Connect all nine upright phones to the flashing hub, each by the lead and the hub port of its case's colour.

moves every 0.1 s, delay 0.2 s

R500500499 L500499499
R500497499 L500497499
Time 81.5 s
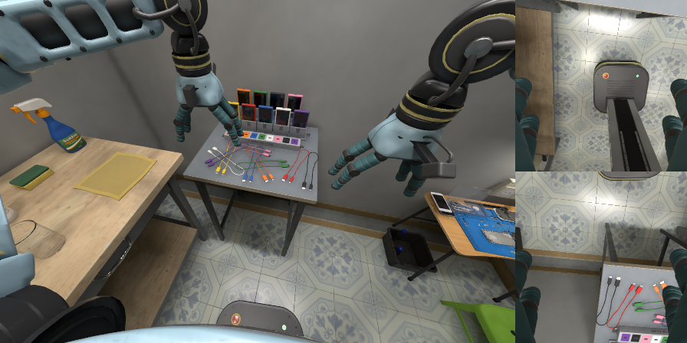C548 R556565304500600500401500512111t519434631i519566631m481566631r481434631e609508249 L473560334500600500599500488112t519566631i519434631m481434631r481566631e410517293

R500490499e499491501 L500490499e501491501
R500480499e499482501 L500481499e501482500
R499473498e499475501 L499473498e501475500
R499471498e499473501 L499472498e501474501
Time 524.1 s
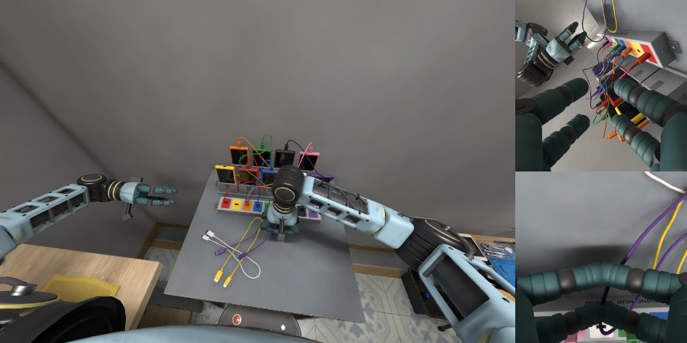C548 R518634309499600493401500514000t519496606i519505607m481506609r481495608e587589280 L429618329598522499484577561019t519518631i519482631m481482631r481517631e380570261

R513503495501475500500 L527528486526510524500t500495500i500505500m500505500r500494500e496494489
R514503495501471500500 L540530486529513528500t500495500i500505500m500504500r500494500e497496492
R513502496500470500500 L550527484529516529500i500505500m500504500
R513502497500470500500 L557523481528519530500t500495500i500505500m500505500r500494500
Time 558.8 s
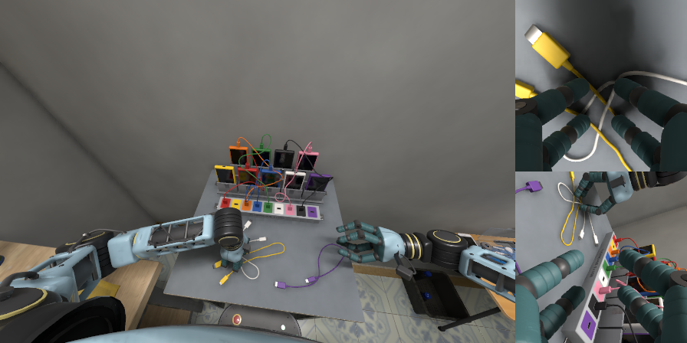C548 R557623294406528518484414549024t519480631i519520631m481521632r481479631e627562226 L484650294500600500532500595019t519518631i519482631m481482631r481518631e409601279

R457514478470508503500t500501500i500498500m500498500r500502500
R458514478470509503500
R460515478470509503500e495520496
R461516478469509503500t500497501m500504501
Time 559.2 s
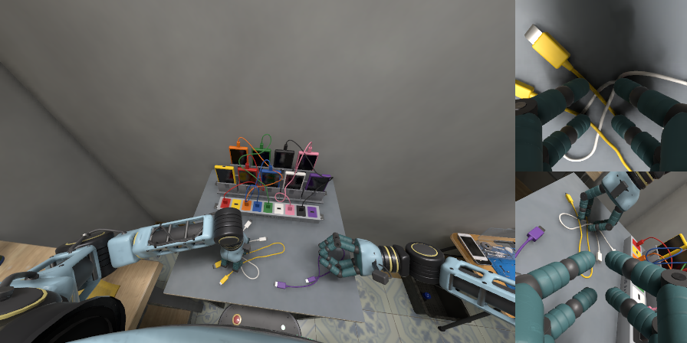C548 R543628287406530517493436577013t519485630i519514630m481514630r481486630e627566225 L484650294500600500532500595019t519518631i519482631m481482631r481518631e409601279

R464518478469509503500i500502500
R466519479469509503500
R469522479470510503500
R471524480471509502500
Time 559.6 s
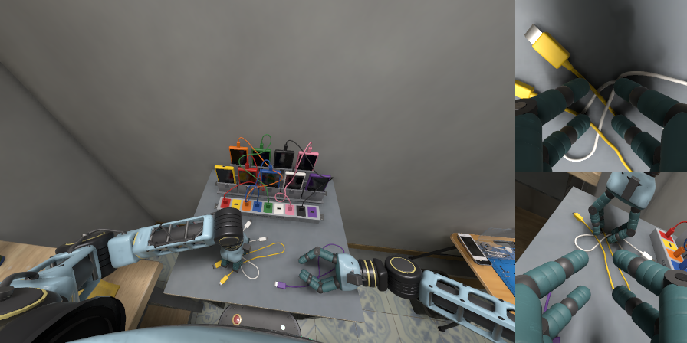C548 R531634280407532516505467594020t519482631i519518631m481518631r481482631e625574225 L484650294500600500532500595019t519518631i519482631m481482631r481518631e409601279

R476525483476508502500
R482524487483505501500
R490519491490503500500
R495510495
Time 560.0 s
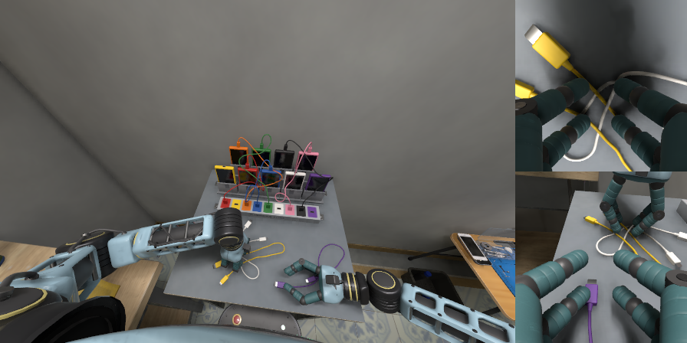C548 R522643274407534515515496599020t519482631i519518631m481518631r481482631e622581225 L484650294500600500532500595019t519518631i519482631m481482631r481518631e409601279

hold
hold
hold
R499500500 Lm500498500
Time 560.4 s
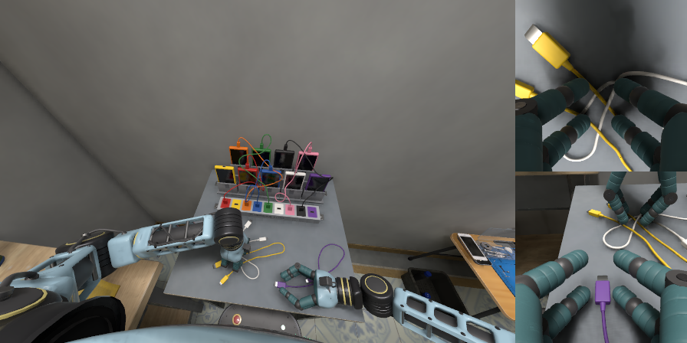C548 R521645273407535515516500599020t519482631i519518631m481518631r481482631e621583225 L484650294500600500532500595019t519518631i519482631m481482631r481518631e409601279

R497501501
R495502501500500501500
R495503501
R497504500
R498505500
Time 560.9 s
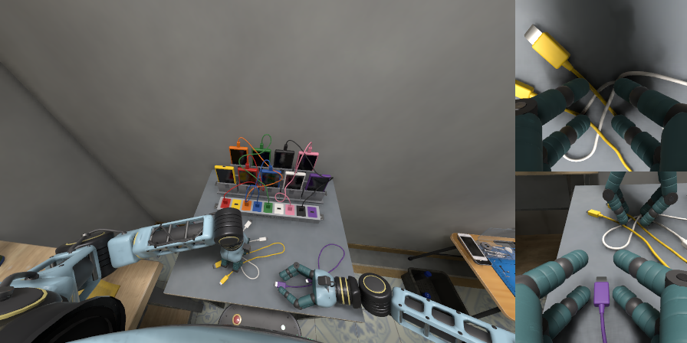C548 R520646274407534515516500599020t519482631i519518631m481518631r481482631e620585225 L484650294500600500532500595019t519518631i519482631m481482631r481518631e409601279

R499505499
R499505499 Lm500499501
R500504499
R500504500
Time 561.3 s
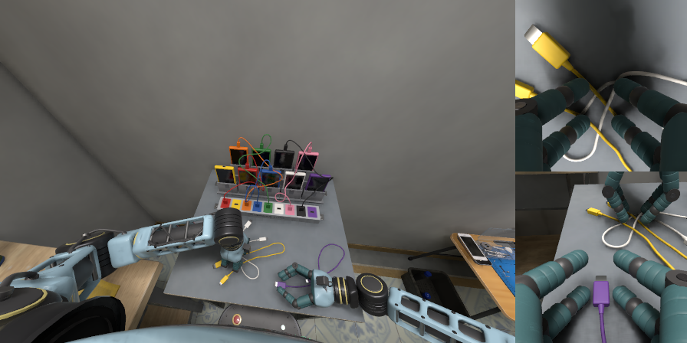C548 R520648274407534515516500599020t519482631i519518631m481518631r481482631e619586225 L484650294500600500532500595019t519518631i519482631m481482631r481518631e409601279

R500503500
hold
R499500499 L499500499
Lm500498501
hold
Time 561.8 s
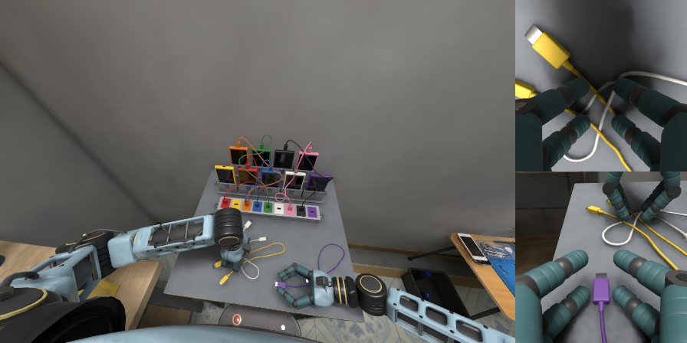C548 R520648274407534514515500599020t519482631i519518631m481518631r481482631e619586225 L484650294500600500532500595019t519518631i519482631m481483631r481518631e409601279

hold
L499500499
hold
Rt500503500i500497500m500484498r500516497
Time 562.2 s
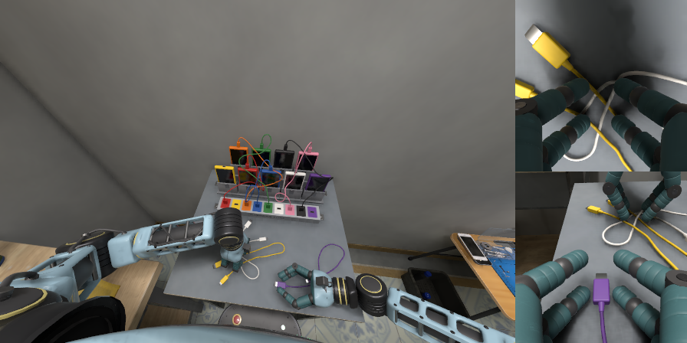C548 R520648274407534515516500599020t519482631i519518631m481518631r481482631e619586225 L484650294500600500532500595019t519518631i519482631m481482631r481518631e409601279

hold
Rm500488498r500514498
Rm498490497r499511497
R499500500m498490497r499512496
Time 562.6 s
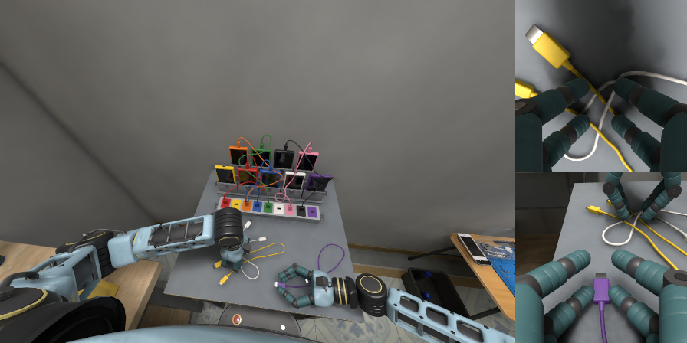C548 R520648274407534515516500599015t519484631i519516631m481514632r481486632e619586225 L484650294500600500532500595019t519518631i519482631m481482631r481518631e409601279

Rm498490497r499511496
hold
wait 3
R499487499501500499500
R499475500503499497500
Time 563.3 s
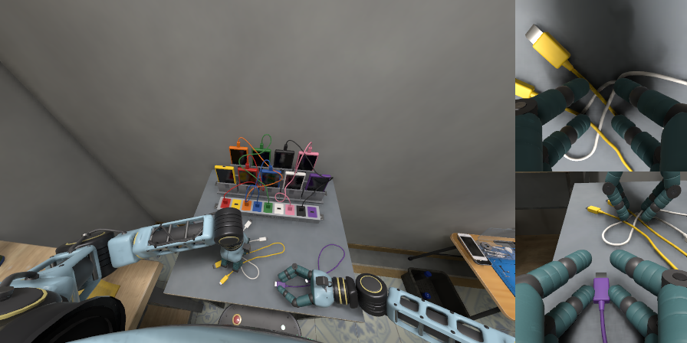C548 R520648274407534515516500599014t519485631i519515631m481514633r481486632e619586225 L484650294500600500532500595019t519518631i519482631m481482631r481518631e409601279

R500469503512497489500
R500473508521495481500
R501478513526493477500
R501482518526492477500
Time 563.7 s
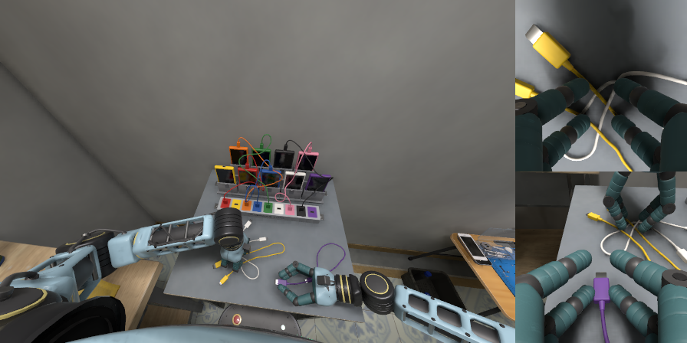C548 R520641275411542516512488599014t519485631i519515631m481514633r481487632e623579228 L484650294500600500532500595019t519518631i519482631m481482631r481518631e409601279

R501484522526490476500
R503487527526488473500
R505487533526487470500
R508487537525485468500e493510527
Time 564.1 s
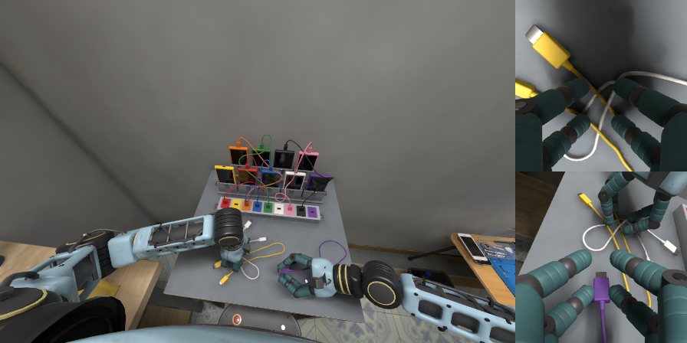C548 R521635281423560521493458591014t519485631i519515631m481514633r481487632e624575233 L484650294500600500532500595019t519518631i519482631m481482631r481518631e409601279

R510487540524483467500
R511487540522481467500
R513487541519480466500
R515487541517478466500
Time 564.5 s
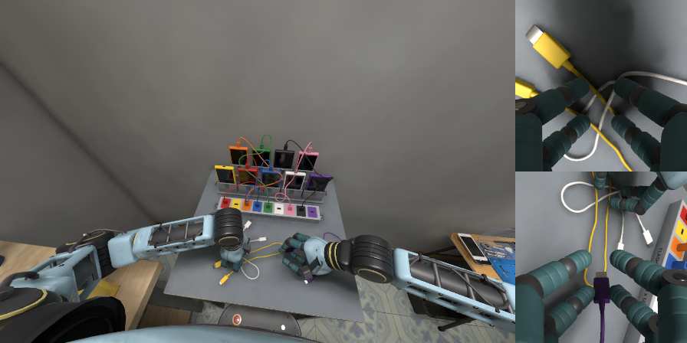C548 R524632294444578528458444572014t519485631i519515631m481514633r481487632e622578243 L484650294500600500532500595019t519518631i519482631m481482631r481518631e409601279

R517488540514477466500
R520490540512476465500
R524493540509475465500
R528495539507474465500
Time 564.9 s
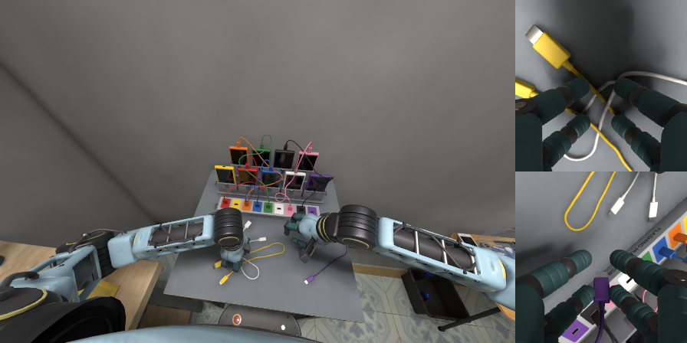C548 R531628308469590532423457547014t519485631i519515631m481514633r481487632e616579257 L484650294500600500532500595019t519518631i519482631m481482631r481518631e409601278

R533503536504475467500
R539514532502478471500
R539524525500484478500
R535529515500491487500
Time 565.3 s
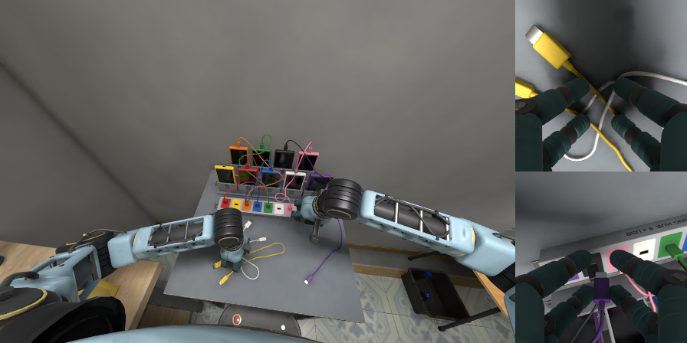C548 R542629321495594533403488519014t519485631i519515631m481514633r481487632e612576266 L484650294500600500532500595019t519518631i519482631m481482631r481518631e409601278

R525525507
hold
R505506499
hold
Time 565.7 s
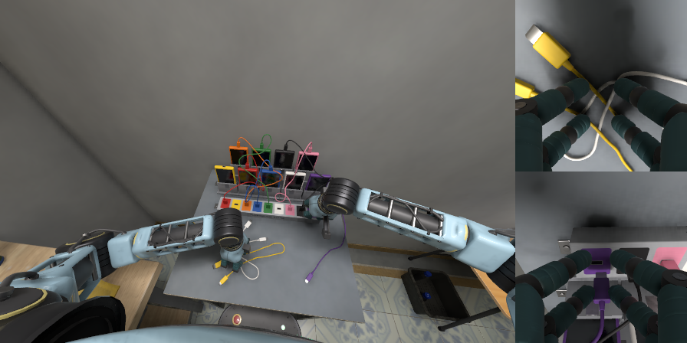C548 R552637326503594533401499511014t519485631i519515631m481514633r481487632e613576265 L484650294500600500532500595019t519518631i519482631m481482631r481518631e409601278

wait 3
Rm500485492r500515492
Rm500484492r500516492 Lm500499500
hold
hold
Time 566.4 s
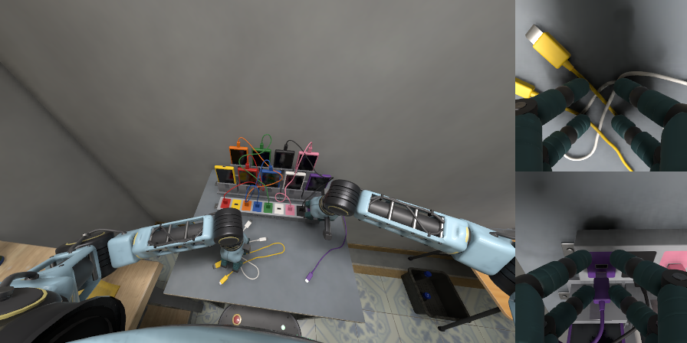C548 R552637325503594533401500511014t519485631i519515631m481514632r481487632e613576264 L484650294500600500532500595019t519518631i519482631m481482631r481518631e409601278

hold
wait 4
R500501499501500500500
R500503499502500500500
R499506499503500500500
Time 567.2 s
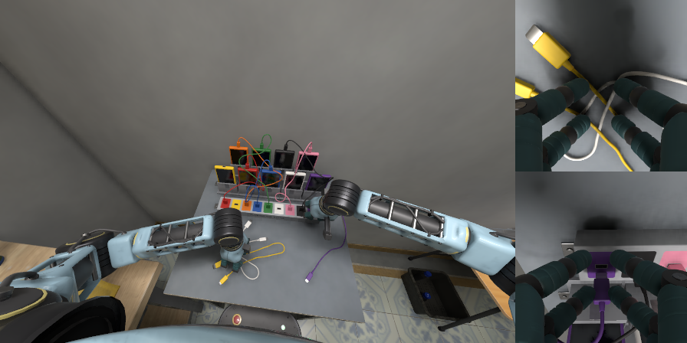C548 R552637325503594533401499511014t519485631i519515631m481514632r481487631e613576264 L484650294500600500532500595019t519518631i519482631m481482631r481518631e409601278

R499506499
R499506499
R500505499
R500505499 Lm500499501
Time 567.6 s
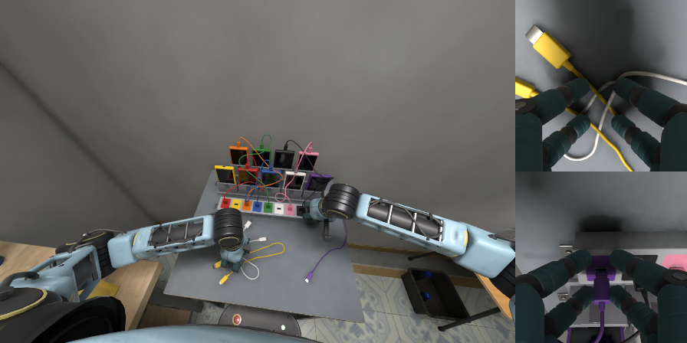C548 R552639325503593536401499511014t519485631i519515631m481514632r481487631e613577264 L484650294500600500532500595019t519518631i519482631m481482631r481518631e409601278

R500504500
R499503500
hold
R500502499
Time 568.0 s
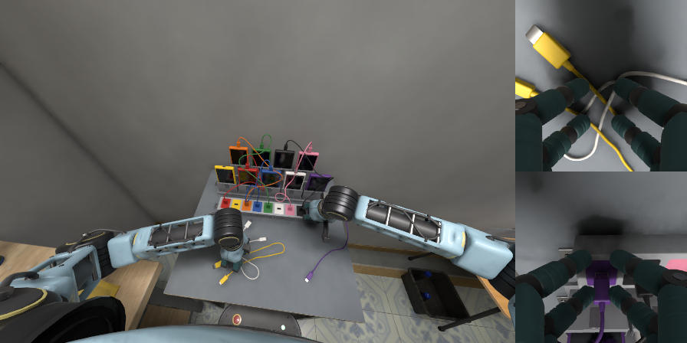C548 R552641326503593536401499511014t519485631i519515631m481514632r481487631e613578264 L484650294500600500532500595019t519518631i519482631m481483631r481518631e409601278

hold
R500501499
hold
Lm500498500
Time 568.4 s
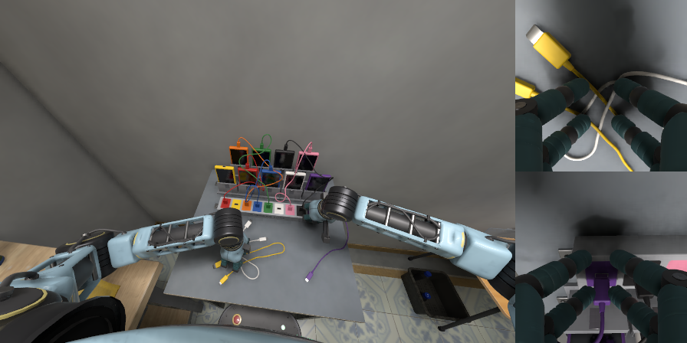C548 R552641326503593536401499511014t519485631i519515631m481514631r481487631e613578264 L484650294500600500532500595019t519518631i519482631m481483631r481518631e409601279

R499502500
R499503500e499498503
R499504499
R500505499 Lm500498501
R500505499499501500500
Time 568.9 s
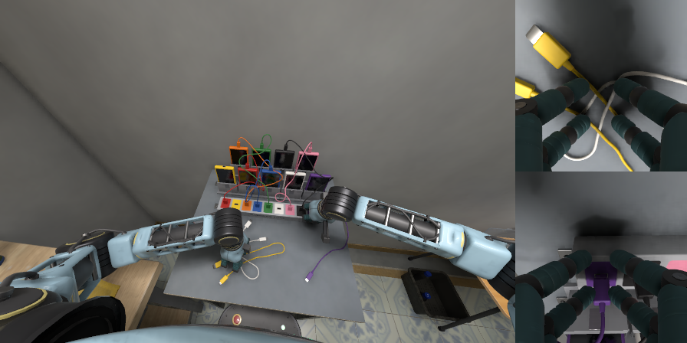C548 R552641326503593536401499511014t519485631i519515631m481514631r481487631e613578264 L484650294500600500532500595019t519518631i519482631m481482631r481518631e409601279

R500504500
hold
hold
R500501499500500500500m500488495r500511495
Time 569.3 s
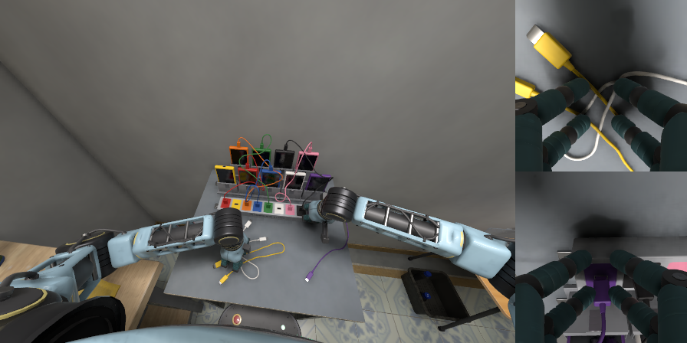C548 R552642326504593536401499512014t519485631i519515631m481514631r481488631e613578265 L484650294500600500532500595019t519518631i519482631m481483631r481518631e409601279

R500499499m500496499r500504499
R500499499t500499500i500501500m500501500r500499500
R499498499500500500500t500496500i500504500m500503500r500497500
R499495500t500497500i500503500
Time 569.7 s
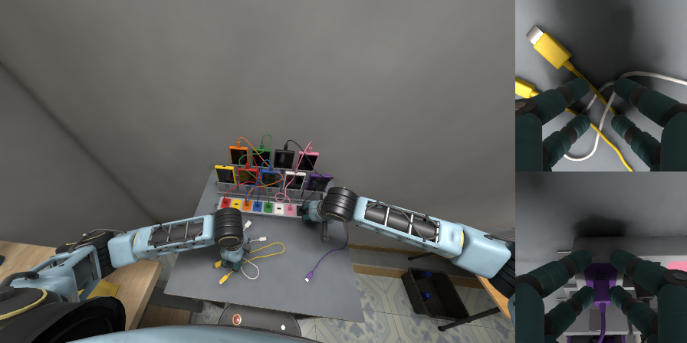C548 R552641326504593536401499512014t519485631i519515631m481515631r481487631e613577264 L484650294500600500532500595019t519518631i519482631m481482631r481518631e409601279

R499493501i500502500
R499491502500499499500m500502500r500498500
R499491502r500498500
R500493501r500498500
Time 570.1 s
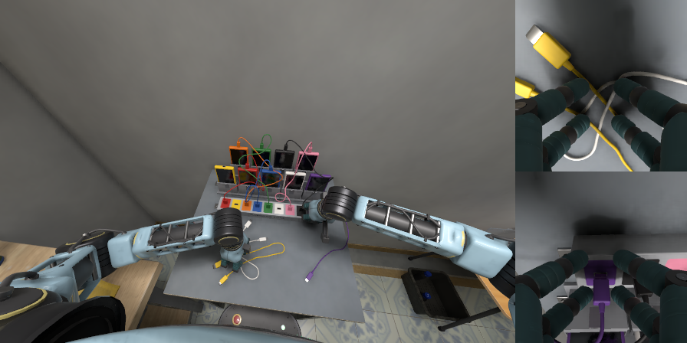C548 R552640326504593536401499512020t519482631i519518631m481517631r481484631e613577264 L484650294500600500532500595019t519518631i519482631m481482631r481518631e409601278

R500496500
hold
hold
Lm500499500
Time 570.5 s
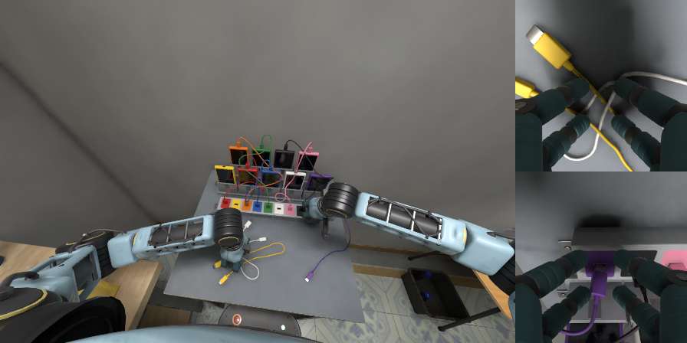C548 R552638326504593536401500512020t519482631i519518631m481519631r481482631e613576265 L484650294500600500532500595019t519518631i519482631m481482631r481518631e409601278

hold
hold
hold
hold
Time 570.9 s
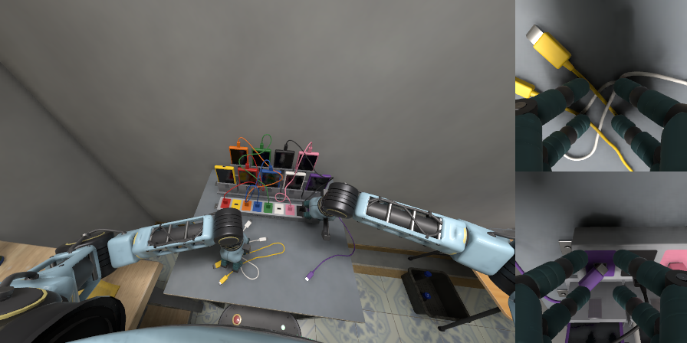C548 R552638326504593536401500512020t519482631i519518631m481519631r481482631e613576265 L484650294500600500532500595019t519518631i519482631m481482631r481518631e409601278

Lm500499501
Rt500499500i500501500r500499500
R499491499501501501500t500494500i500507500m500506500r500493500
R498479500501503502500
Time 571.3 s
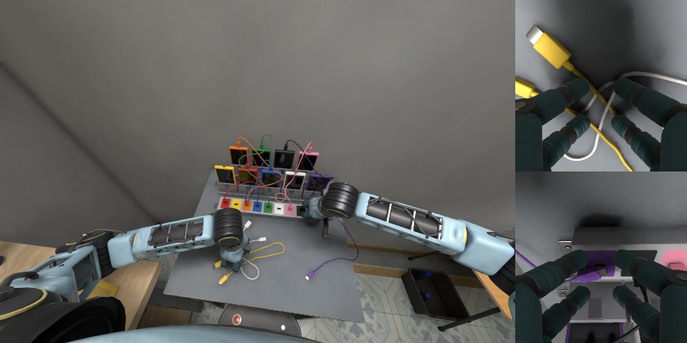C548 R552638326504593536401500512020t519482631i519518631m481519631r481482631e613576265 L484650294500600500532500595019t519518631i519482631m481482631r481518631e409601278

R496471501502509509500
R492472503504518519500
R492478504505525527500
R493485505504529532500
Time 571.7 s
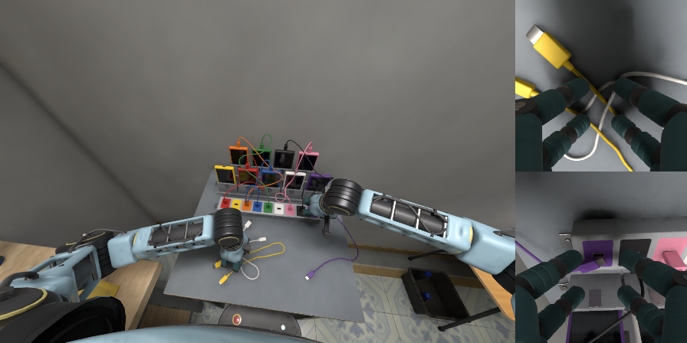C548 R551631327501593538402494517032t519476631i519524631m481524632r481476631e614575263 L484650294500600500532500595019t519518631i519482631m481482631r481518631e409601278

R496490505502529534500
R499495505500529535500
R502497505498528535500
R505499504497527536500
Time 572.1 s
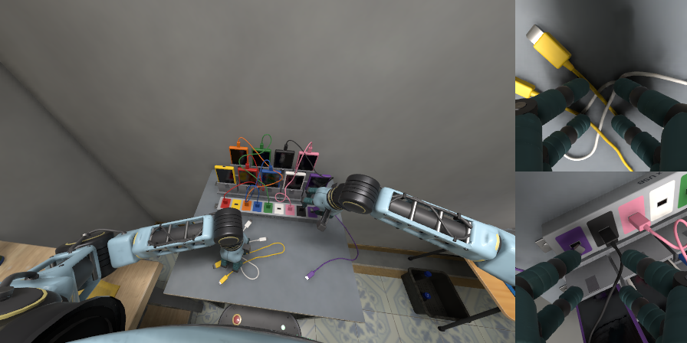C548 R548626329482588544421460546033t519476631i519525631m481525632r481475631e618575256 L484650294500600500532500595019t519518631i519482631m481482631r481518631e409601278

R508501504495526537500
R510503503493525537500
R511504503490523537500
R512505502488522537500 Lm500499500
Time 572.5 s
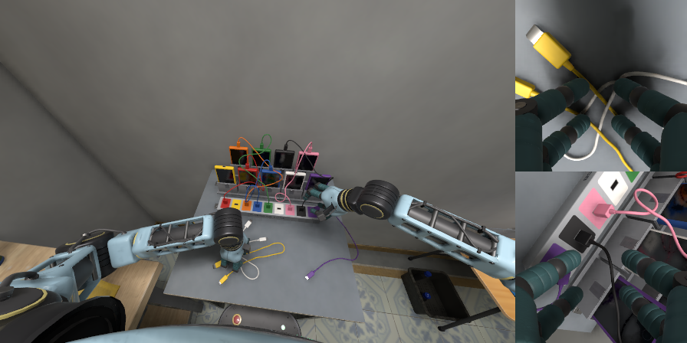C548 R549626331461578549461438568033t519476631i519525631m481525632r481475631e622574246 L484650294500600500532500595019t519518631i519482631m481482631r481518631e409601278

R513505503486521538500
R514506503485520538500
R515507503484518537500
R514508503482517537500
